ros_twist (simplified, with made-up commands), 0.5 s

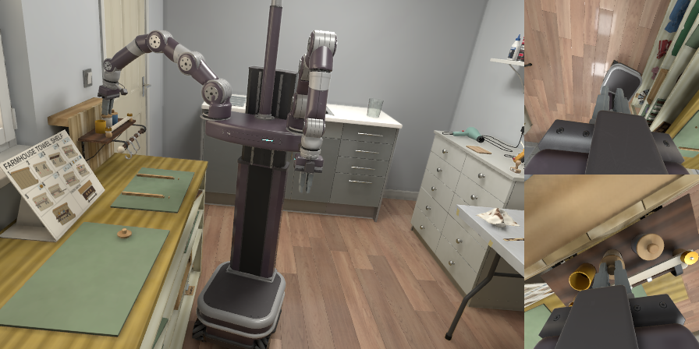R 34 -745 294, -1 -21 -98, -100 4 0, 14. L 328 260 222, 0 0 -100, 26 -97 0, 13. Base. Camera 1558 368 739, -91 -20 -37, -25 96 10

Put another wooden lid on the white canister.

right_twist: {linear: {x: 0.000, y: 0.001, z: -0.027}, angular: {x: 0.00, y: 0.00, z: 0.00}}
right_gripper: {position: 0.000}
left_twist: {linear: {x: 0.000, y: 0.001, z: 0.000}, angular: {x: 0.00, y: 0.00, z: 0.00}}
left_gripper: {position: 0.013}
cmd_vel: {linear: {x: 0.000, y: 0.000}, angular: {z: 0.000}}
